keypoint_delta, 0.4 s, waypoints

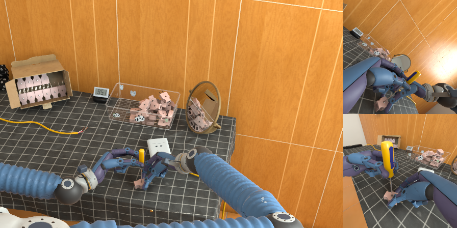R -45 1309 1239, -62 77 -17, -26 1 96, 15, tips 17 19 145, 15 61 142, 7 37 67, -9 32 59. L -64 1218 1234, 100 -6 -1, -1 6 -100, 9, tips 16 -28 144, 22 -53 143, 7 -52 142, -9 -29 61. Camera 1936, 2 64 77, 100 -3 0

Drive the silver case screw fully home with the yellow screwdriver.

R500501500496499514504499485t498509500i501490497m500500499r500500500 L501501526491500463499501444t502474497i498516493m498510496r500500500
